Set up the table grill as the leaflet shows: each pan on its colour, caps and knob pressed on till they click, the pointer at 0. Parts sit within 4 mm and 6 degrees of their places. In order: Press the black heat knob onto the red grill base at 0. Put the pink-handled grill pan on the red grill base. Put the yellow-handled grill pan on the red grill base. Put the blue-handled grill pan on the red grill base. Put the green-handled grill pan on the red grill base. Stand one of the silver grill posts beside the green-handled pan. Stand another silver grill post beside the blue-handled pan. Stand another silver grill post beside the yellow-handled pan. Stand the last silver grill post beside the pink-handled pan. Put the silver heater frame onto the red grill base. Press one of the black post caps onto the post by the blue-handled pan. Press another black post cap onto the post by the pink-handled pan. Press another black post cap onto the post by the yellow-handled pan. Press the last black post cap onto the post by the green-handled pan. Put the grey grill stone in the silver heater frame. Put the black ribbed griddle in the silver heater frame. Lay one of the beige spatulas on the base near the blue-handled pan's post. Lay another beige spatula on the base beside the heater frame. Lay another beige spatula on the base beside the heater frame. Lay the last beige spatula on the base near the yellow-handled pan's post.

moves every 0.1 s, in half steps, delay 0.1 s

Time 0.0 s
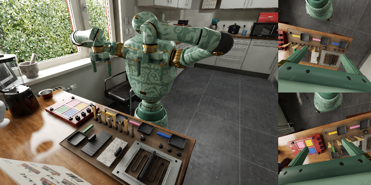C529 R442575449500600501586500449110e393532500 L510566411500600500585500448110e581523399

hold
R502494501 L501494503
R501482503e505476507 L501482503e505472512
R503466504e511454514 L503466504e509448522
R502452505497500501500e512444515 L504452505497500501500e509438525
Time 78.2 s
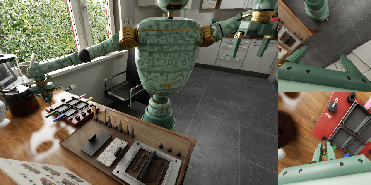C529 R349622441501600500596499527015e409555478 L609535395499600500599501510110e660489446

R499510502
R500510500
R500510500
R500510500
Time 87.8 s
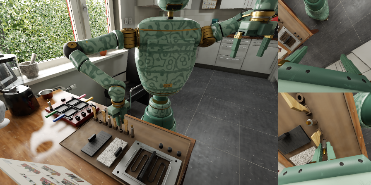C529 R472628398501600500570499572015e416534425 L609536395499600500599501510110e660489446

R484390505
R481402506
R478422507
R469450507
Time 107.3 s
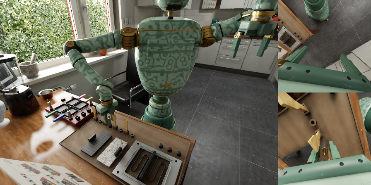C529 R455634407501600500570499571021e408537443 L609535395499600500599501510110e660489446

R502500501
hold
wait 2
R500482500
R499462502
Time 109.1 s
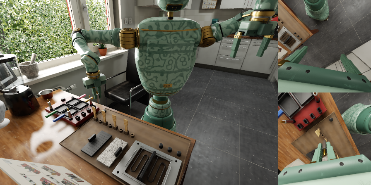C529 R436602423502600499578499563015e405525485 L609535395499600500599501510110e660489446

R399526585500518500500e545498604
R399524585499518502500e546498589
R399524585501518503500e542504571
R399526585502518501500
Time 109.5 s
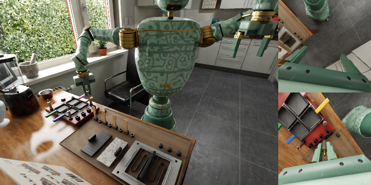C529 R415608440502600499585499552015e414525508 L609535395499600500599501510110e660489446

R400526584500518500500e523482530
R399526585500518500500e508456506
R400524584501518503500e500466496
R401524582501516503500
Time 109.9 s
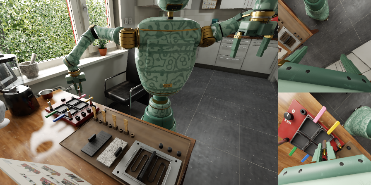C529 R394613459502600499591498541015e420521515 L609536395499600500599501510110e660489446

R407524576501516503500
R419522566499514502500
R445522546502510501500
R468520526502506501500
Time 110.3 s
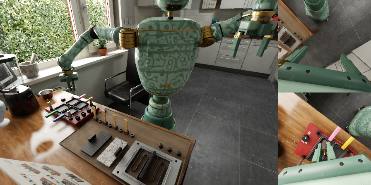C529 R374619475501600499595499530015e419524515 L609535395499600500599501510110e660489446

R484512510
hold
hold
hold
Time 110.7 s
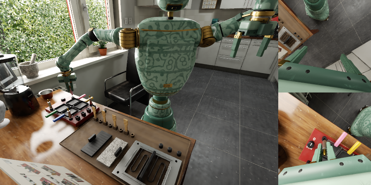C529 R370622478501600499596499527015e419527514 L609535395499600500599501510110e660489446

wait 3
R500500500
R500506500
R500510500
R498510499
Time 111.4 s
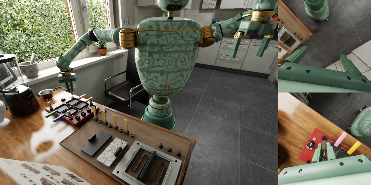C529 R370622478501600499596499527015e418527514 L609535395499600500599501510110e660489446

R498510499
R501512498
R500512500
R499510502e500512500
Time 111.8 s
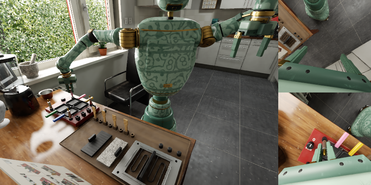C529 R370625478501600499596499527015e418529513 L609535395499600500599501510110e660489446

R499510502e504514505
R502510501e500512500
R502510501
R500510500
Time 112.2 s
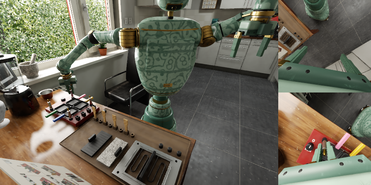C529 R369627478501600499596499527015e418532513 L609535395499600500599501510110e660489446

R500510500
R500512500
R500500500
hold
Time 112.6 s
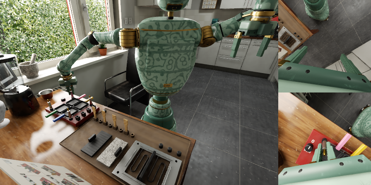C529 R369629478500600499596500527015e418533512 L609535395499600500599501510110e660489446

hold
hold
hold
hold
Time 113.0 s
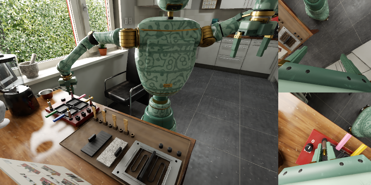C529 R369629478501600499596500527015e418533512 L609536395499600500599501510110e660489446

R500500500500500500514
hold
hold
hold
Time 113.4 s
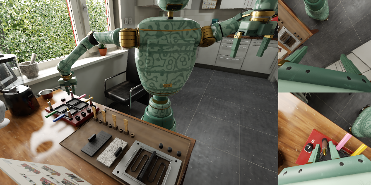C529 R369629478501600499596500527029e418533512 L609535395499600500599501510110e660489446

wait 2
R502484501
R503466499
R507440495500502500500
R514426487500502500503
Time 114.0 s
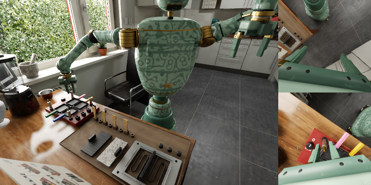C529 R370624478501600500596500527029e418530513 L609535395499600500599501510110e660489446

R523432478500504500500
R532450469500506500500
R546472454498508499500e503470499
R564490438498510499500e495478488
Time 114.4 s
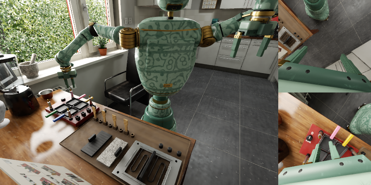C529 R375611472500600500597500524029e420519515 L609535395500600500599501510110e660489446

R577502425500512500500e487480477
R587504414500514500500e478482464
R591504412501514498500e474486455
R591506412499514497500e469494446
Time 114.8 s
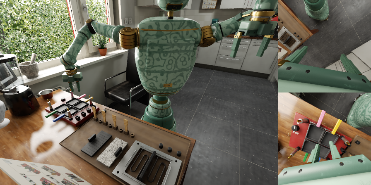C529 R392611456499600500599501514032e417514511 L609535395500600500599501510110e660489446

R592506410498516499500e467504438
R592504410500516500500e465510432
R591504412500514500500e465520419
R591506412498514499500e468526414
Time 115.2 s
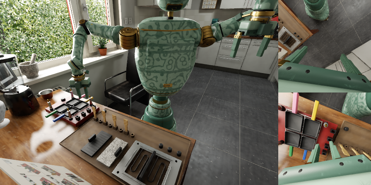C529 R412612437500600500600500504032e410514497 L609536395500600500599501510110e660489446

R592506410498516499500e471532404
R592504410500516500500e476542398
R591504412500516500500
R591504412498516499500
